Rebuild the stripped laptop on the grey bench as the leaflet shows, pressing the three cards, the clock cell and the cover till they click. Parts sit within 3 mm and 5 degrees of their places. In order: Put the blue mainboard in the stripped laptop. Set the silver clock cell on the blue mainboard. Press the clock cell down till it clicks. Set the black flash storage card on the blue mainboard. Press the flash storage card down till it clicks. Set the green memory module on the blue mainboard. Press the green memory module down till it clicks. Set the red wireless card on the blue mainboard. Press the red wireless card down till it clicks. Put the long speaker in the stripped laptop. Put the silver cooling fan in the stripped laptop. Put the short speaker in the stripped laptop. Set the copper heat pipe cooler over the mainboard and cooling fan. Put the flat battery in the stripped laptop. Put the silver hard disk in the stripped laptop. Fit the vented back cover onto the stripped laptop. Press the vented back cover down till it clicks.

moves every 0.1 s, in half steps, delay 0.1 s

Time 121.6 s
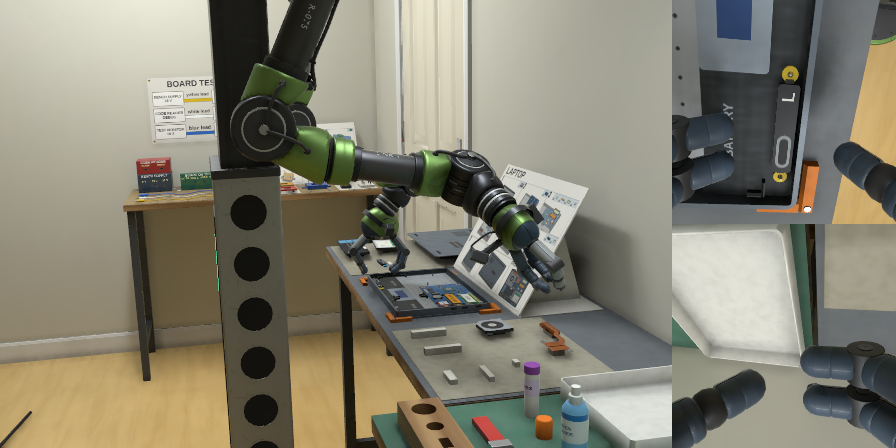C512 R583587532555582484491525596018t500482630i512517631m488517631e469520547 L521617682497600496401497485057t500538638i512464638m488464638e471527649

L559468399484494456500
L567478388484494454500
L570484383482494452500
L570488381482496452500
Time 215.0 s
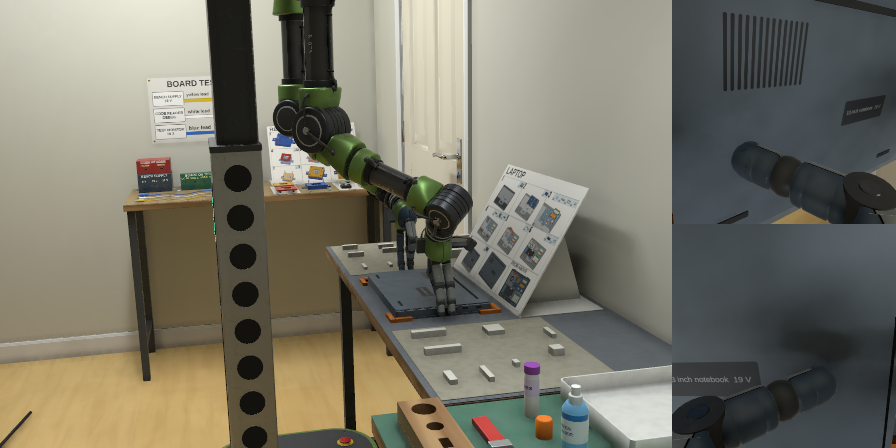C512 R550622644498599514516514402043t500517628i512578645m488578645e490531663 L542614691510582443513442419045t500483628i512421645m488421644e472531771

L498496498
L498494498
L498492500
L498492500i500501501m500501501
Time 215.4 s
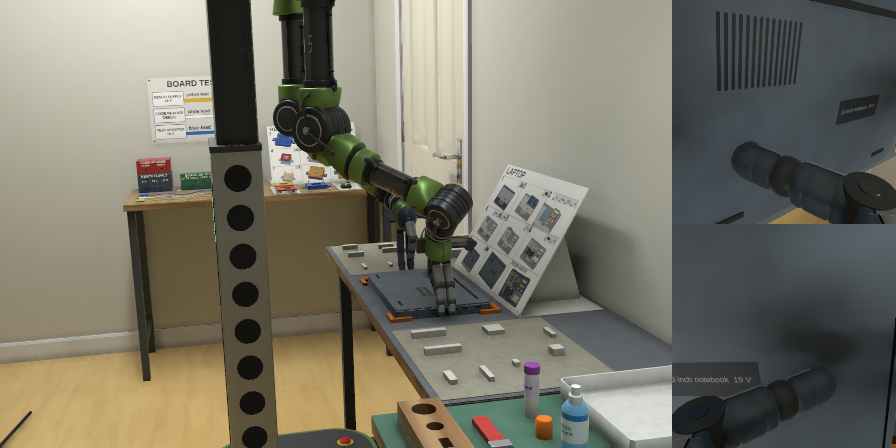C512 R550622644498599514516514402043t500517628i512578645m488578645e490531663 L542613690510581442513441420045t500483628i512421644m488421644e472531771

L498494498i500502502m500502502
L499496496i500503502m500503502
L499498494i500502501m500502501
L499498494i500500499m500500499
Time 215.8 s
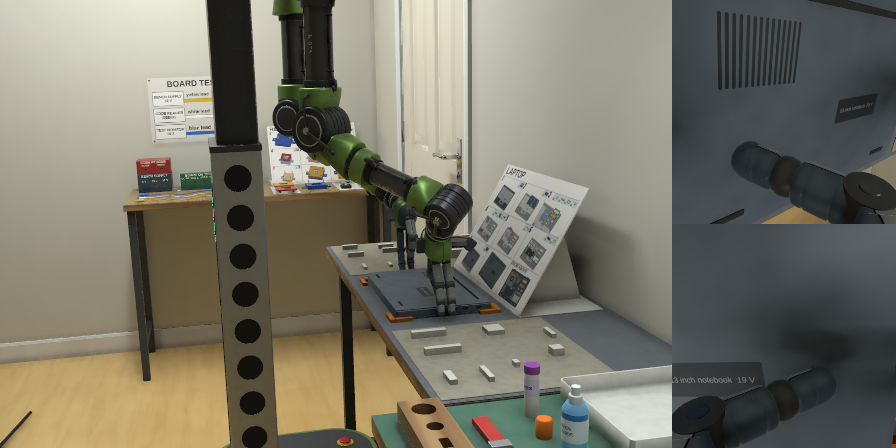C512 R550622644498599514516514402043t500517628i512578645m488578645e490531663 L542612690510581442513441420044t500483628i512422646m488422645e471531771

hold
Li500500499m500500499
Li500501499
Li500502500m500502501
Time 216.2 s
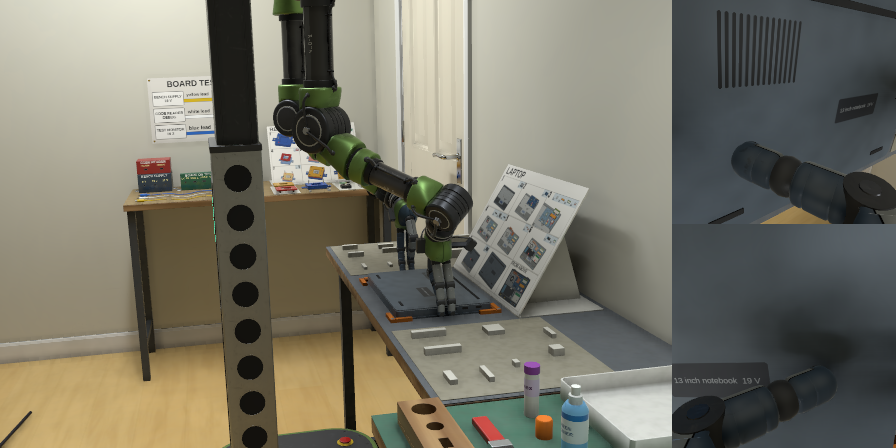C512 R550622644498599514516514402043t500517628i512578645m488578645e490531663 L543612689510581442513441420045t500483628i512421644m488421644e472531771

Lm500503502
Li500503502m500504502
Li500504504m500504503
Li500508505m500505503
Li500507505
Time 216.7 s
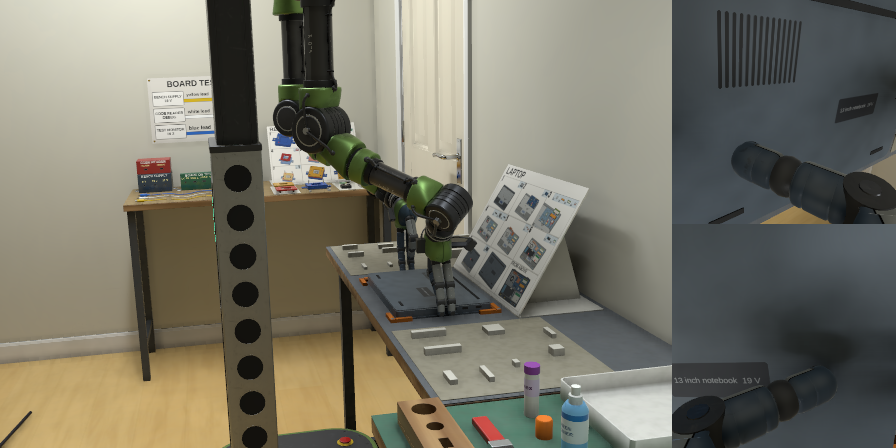C512 R550622644498599514516514402043t500517628i512578645m488578645e490531663 L543612689510581442513441420045t500483628i512421645m488421645e472531771

R498498498 L497502506i500507503m500505502
R499498496 L496504511502500500500i500506502
R500498490 L496508509512500502500
R500496488 L497512504526500505500i500495496m500497498
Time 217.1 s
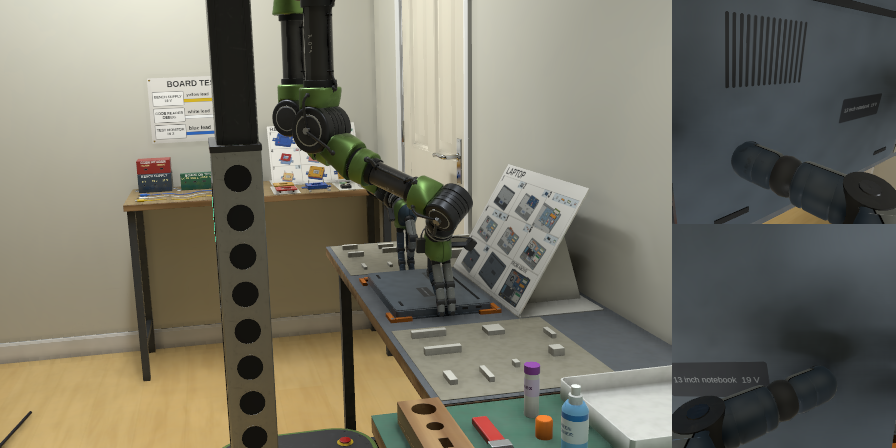C512 R550622644498599514516514402043t500517628i512578645m488578645e490531663 L542613690510582443513442420041t500483628i512426647m488425647e471531771

R500486490 L499506496535500507500i500492495
R499474496 L500498488541500508500i500494496
R499462506 L504490480543500508500i500498499
R497460516 L505488470543500508500i500501501
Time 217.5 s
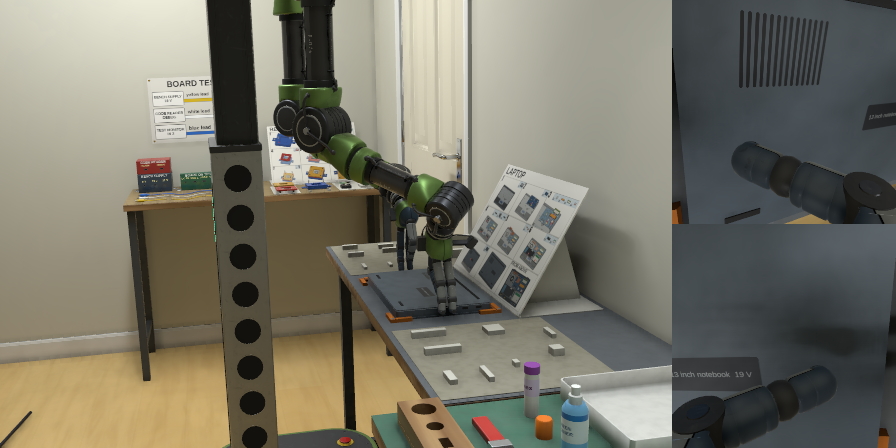C512 R550619642498599514516514402043t500517628i512578645m488578645e491531663 L542614690507591459515458410045t500483628i512421644m488422645e472531771

R492472535 L509498453544500506500
R489488547 L511512441542498506500
R490506545 L510522447532498504500
R492516533 L507524463
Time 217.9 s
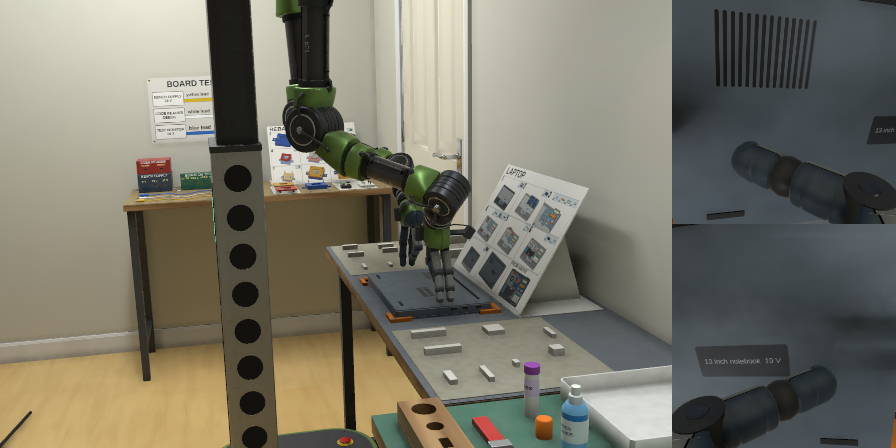C512 R549615647498599514516514402044t500517628i512578645m488578645e487530665 L544615683503598481516481403045t500483628i512421645m488421644e479531766

R497522518500500500500 L501524482
R496524509 L499524494
R497524506 L498524500
R497522504 L498522502
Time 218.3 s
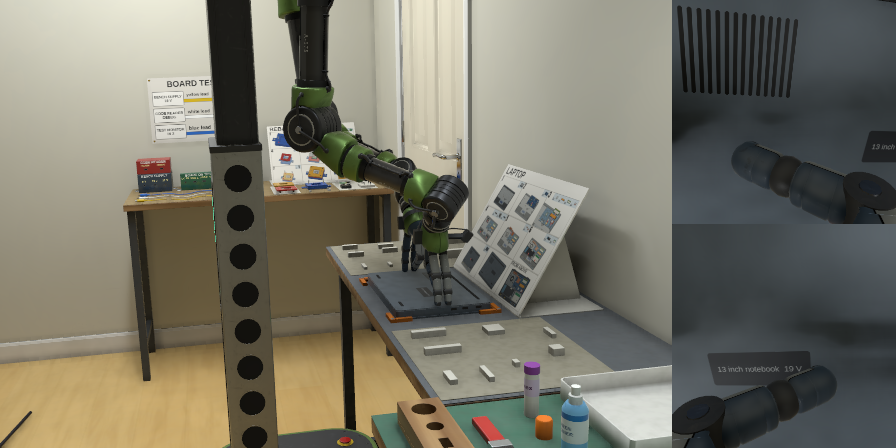C512 R549618650498599513516514402044t500517628i512579645m488578645e485530666 L544618680503599487516486402045t500483628i512421644m488421644e484530760

R498522502i500499500 Li500502501m500502502
R498518500i500497501m500498502 L497518504m500503502
Ri500495502m500496503 Li500504502m500505503
Ri500493502m500495503 Lm500506503
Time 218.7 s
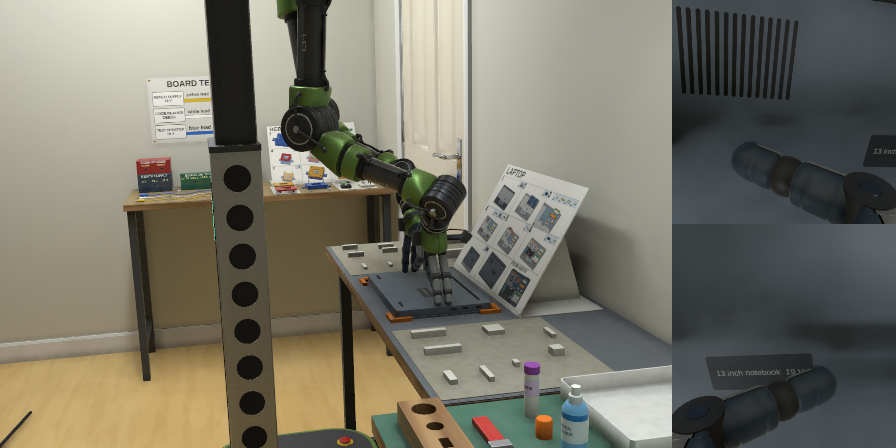C512 R549619651499599510516510402045t500517628i512580644m488580644e485530666 L544619679503599489517488402045t500483628i512421644m488420645e486529759

Ri500492503m500494503 Li500505503m500507503
Li500506503m500508503
R498512500i500501500m500500499 L495512505i500501500m500501500
R498494500i500501500m500500499 L495494505i500500499m500499500
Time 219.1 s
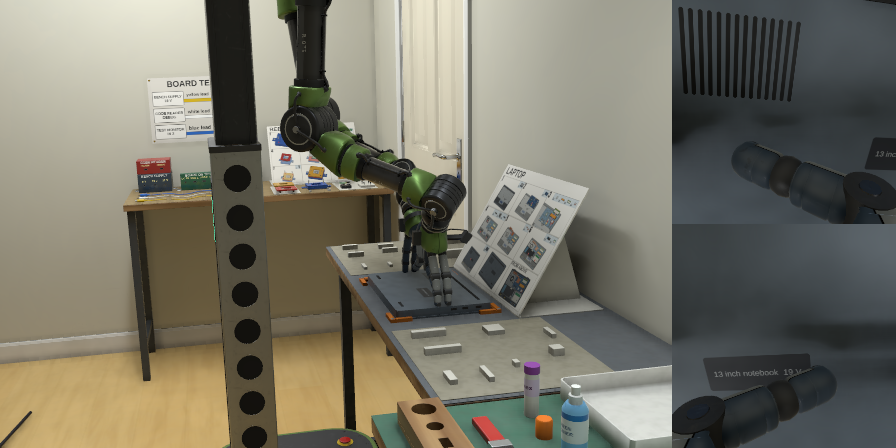C512 R549619650499600509516509402043t500517628i512577645m488578645e484530666 L545619680502599490517490402045t500483628i512422645m488421645e486529758

R499472496510500500500t500499500m500501500 L495472507t500501500m500499500
R506450481503500492500t500497501m500500501 L493448515485502491500t500502501i500499500
R513434464493500484500t500494502m500499501 L489428526481502482500t500506502i500499500
R518424446480502474500t500472504i500498501m500496501 L484412544476500473500t500532513i500502501m500503501
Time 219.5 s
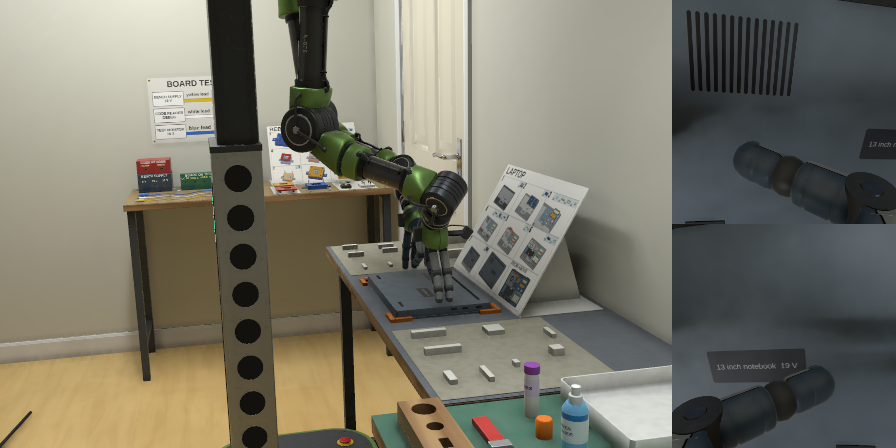C512 R550616649500599511516511402046t500515628i512579644m488580645e484530666 L545615680504599486516486402047t500484628i512421644m488420645e483530761

R521418433472502466500t500463507i500497502 L481402558472498466500t500548516i500504502m500504502
R524416425468502462500t500451516i500496502m500497501 L482396564470498462500t500552513i500504502m500504501
R528418424468502462500t500451514 L482398562470498462500t500546506m500503501
R525432431471502468500t500464508 L488412553476498467500t500530501
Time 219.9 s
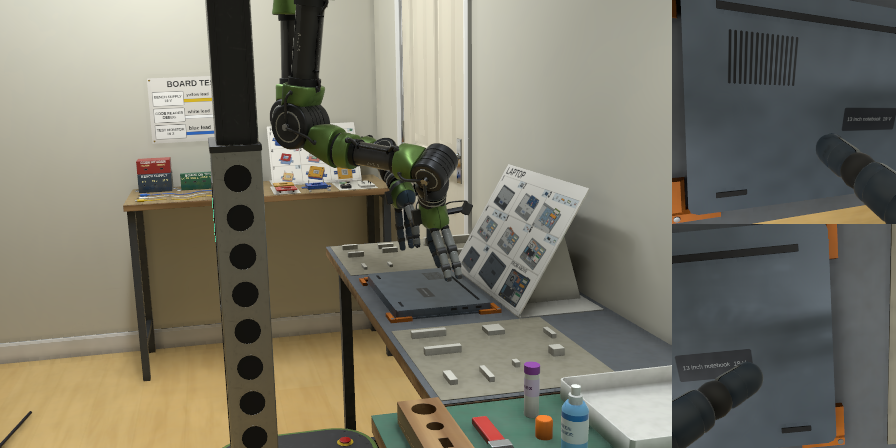C512 R553603638517598497516494401087t500471642i512576646m488576646e479529671 L542600688521594472513469406093t500535645i512424646m488425646e469530775

R520448447478502476500t500478501m500499500 L490432541480498474500t500517499i500501500
R512468466484502485500m500499500 L495458526
Lt500503500
Lt500502500
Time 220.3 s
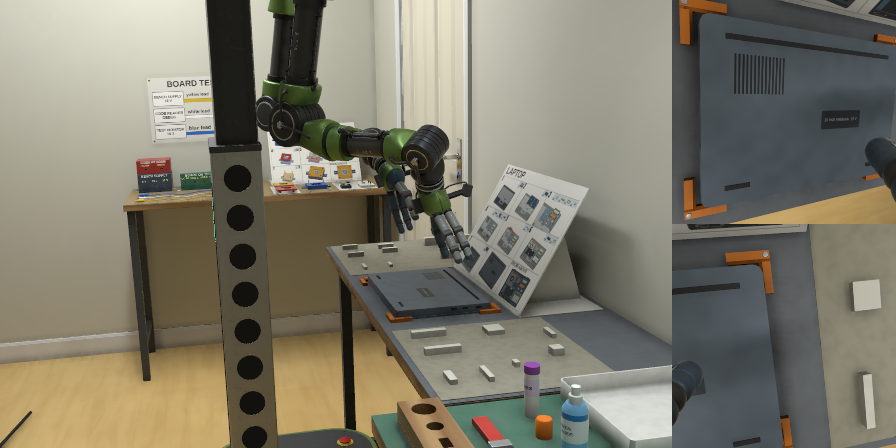C512 R557595630530594486513481403115t500442646i512575646m488574646e477528675 L541590694533587463509459409115t500558645i512426646m488425647e458528784

R498498498 L500496502498500498500i500501500m500501500
Li500503500m500503500
Ri500499500 Li500505500m500505500
Ri500496500m500498500 L498500500i500506500m500506500
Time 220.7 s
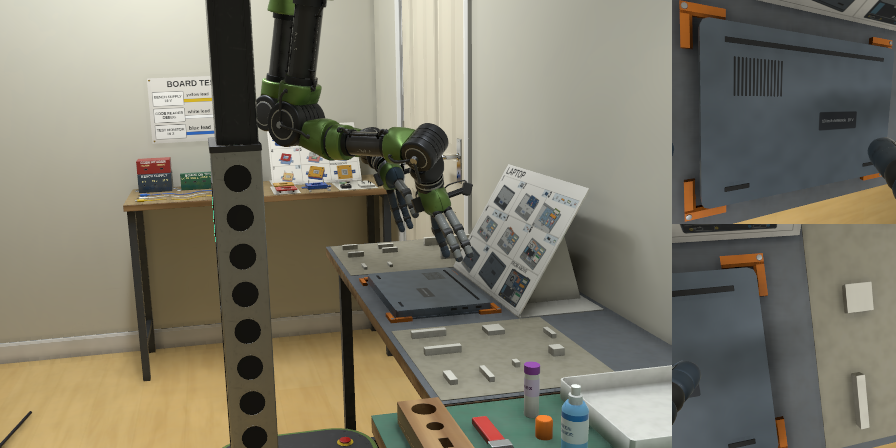C512 R557594629530594485513480403116t500441646i512575646m488574646e476528675 L542589695534586463508458410114t500559645i512428647m488428647e457527785

Ri500495500m500496500 Li500506500m500506500
Ri500494500m500495500 Li500506500m500506500
Ri500494500m500494500 Li500506500m500506500
Ri500494500m500494500 Li500506500m500506500
Ri500494500m500494500 Li500505500m500505500
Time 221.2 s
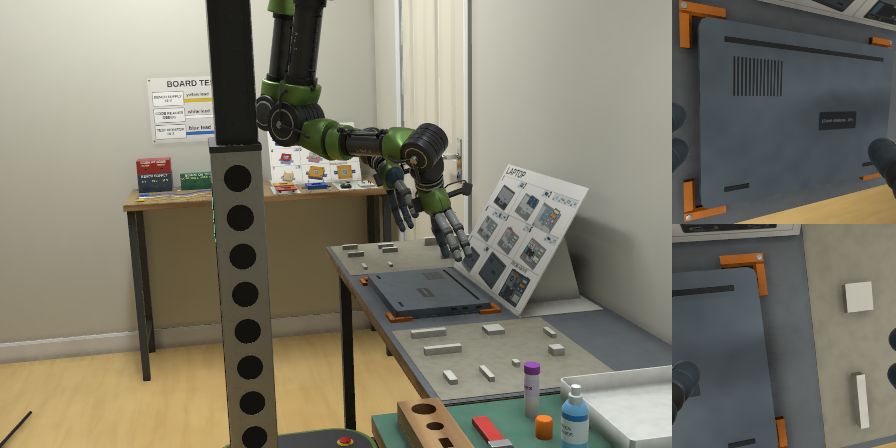C512 R557594629530594485513480403109t500441646i512567647m488568647e476528675 L541589695534586463508458410105t500559645i512437647m488437647e457527785

Ri500494500m500494500 Li500503500
Ri500495500m500494500
hold
hold
